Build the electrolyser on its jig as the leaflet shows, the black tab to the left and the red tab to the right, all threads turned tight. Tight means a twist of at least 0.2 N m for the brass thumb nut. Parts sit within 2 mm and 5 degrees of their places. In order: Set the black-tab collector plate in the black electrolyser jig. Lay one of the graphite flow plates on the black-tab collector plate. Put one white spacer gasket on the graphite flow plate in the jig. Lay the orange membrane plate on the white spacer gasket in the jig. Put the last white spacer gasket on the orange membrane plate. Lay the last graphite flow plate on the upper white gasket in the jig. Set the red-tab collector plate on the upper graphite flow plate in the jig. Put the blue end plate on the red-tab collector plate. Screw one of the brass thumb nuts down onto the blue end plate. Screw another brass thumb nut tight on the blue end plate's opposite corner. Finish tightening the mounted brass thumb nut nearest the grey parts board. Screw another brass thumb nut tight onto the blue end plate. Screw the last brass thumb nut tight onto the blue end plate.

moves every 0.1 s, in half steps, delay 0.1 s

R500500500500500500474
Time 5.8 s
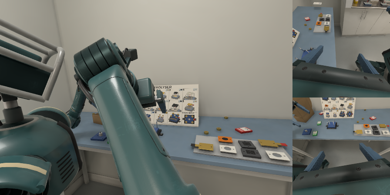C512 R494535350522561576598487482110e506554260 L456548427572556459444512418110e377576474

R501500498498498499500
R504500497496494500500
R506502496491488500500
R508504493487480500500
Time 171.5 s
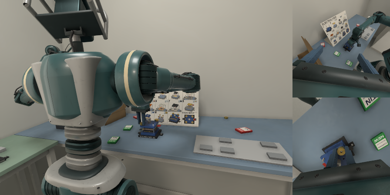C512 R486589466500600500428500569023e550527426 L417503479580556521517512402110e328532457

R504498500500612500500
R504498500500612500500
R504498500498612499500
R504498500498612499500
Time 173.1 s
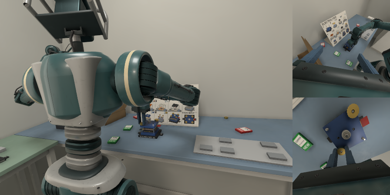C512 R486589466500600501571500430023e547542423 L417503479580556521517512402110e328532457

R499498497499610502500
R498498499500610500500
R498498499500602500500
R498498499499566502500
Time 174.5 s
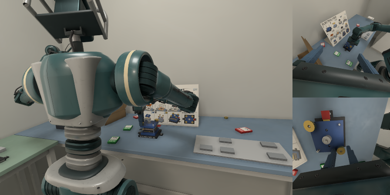C512 R486589466500600500481500402033e545549421 L417503479580556521517512402110e328532457

R502500501500484500500
R502500501500468500500
R503500499500450500500
R501500498500434500500
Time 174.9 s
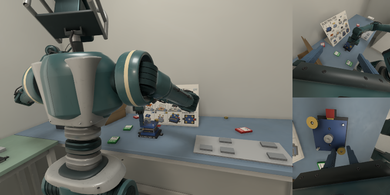C512 R486589466500600501497501400033e545548421 L417503479580556521517512402110e328532457

R500500500500416500500
R500500500500402500500
R502500501500392500500
R500500500500390500500
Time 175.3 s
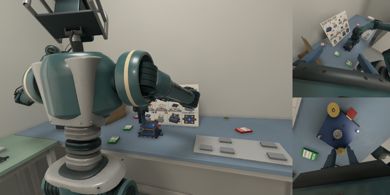C512 R486589466500600500556500417033e547544422 L417503479580556521517512402110e328532457

R500500500500390500500
R500500500500390500500
R502500501500390500500
R500500500500392500500
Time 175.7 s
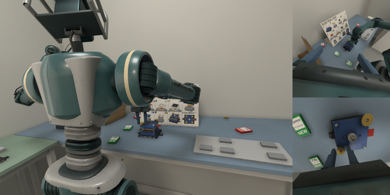C512 R486589466500600500598500482033e548540423 L417503479580556521517512402110e328532457

R500500500500392500500
R501500498500390500500
R500500500502390501500
R500500500501390503500
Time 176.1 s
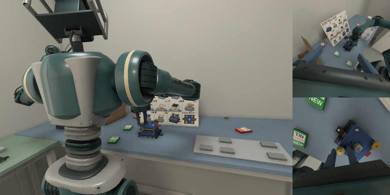C512 R487589466500600500583500556033e549536424 L417503479580556521517512402110e328532457

R500500500500390500500
R500500500500390500500
R500498500500390500500e501476507
R502498501500392500500
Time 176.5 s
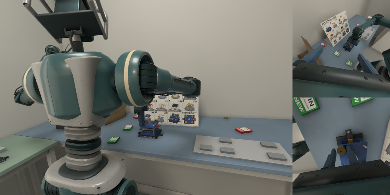C512 R486589466500600500518500598033e550532425 L417503479580556521517512402110e328532457

R500500500500392500500
R500502500500390500500
R500500500500390500500
R500498500500390500500
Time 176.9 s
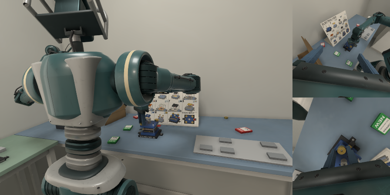C512 R486589466500600500444500583033e550528426 L417503479580556521517512402110e328532457

R501500498500390500500
R500500500500390500500
R500500500500390500500
R500500500500390500500
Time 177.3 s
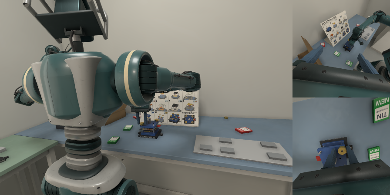C512 R486589466500600500402500519033e550526426 L417503479580556521517512402110e328532457

R500500500500390500500
R500500500500398500500
R500500500500434500500
R500500500500474500500
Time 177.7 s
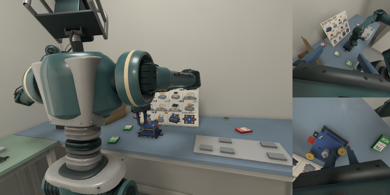C512 R486589466500600500415500448033e550523427 L417503479580556521517512402110e328532457

hold
hold
R500500500500500500467
hold
hold
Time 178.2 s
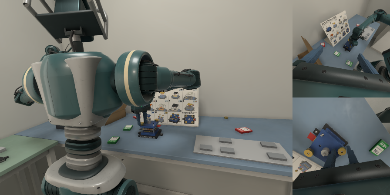C512 R486589466500600500417500444031e550523427 L417503479580556521517512402110e328532457

hold
R504500502500508500500
R504500502500542500500
R504500502500580500500
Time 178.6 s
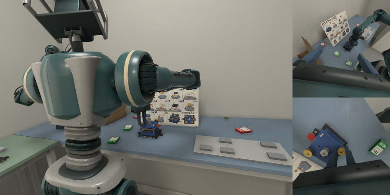C512 R486589465500600500417500445023e550523427 L417503479580556521517512402110e328532457

R504500502500602500500
R504500502500608500500e501504498
R504500502500608500500
R505500503500606500500
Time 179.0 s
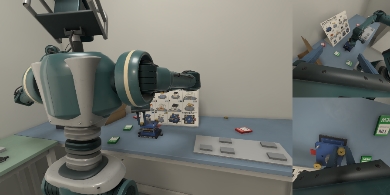C512 R486589465500600500400500505023e550525427 L417503479580556521517512402110e328532457

R505500503500606500500
R505500503498608499500
R505498503498608499500
R508498502500608500500
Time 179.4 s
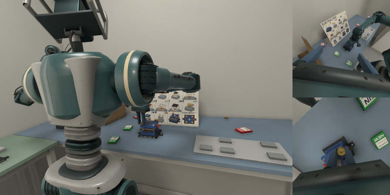C512 R486589465500600500430500571023e550527426 L417503479580556521517512402110e328532457

R508498502501608498500
R509498500499608497500
R509498500499606497500
R507498499499600497500
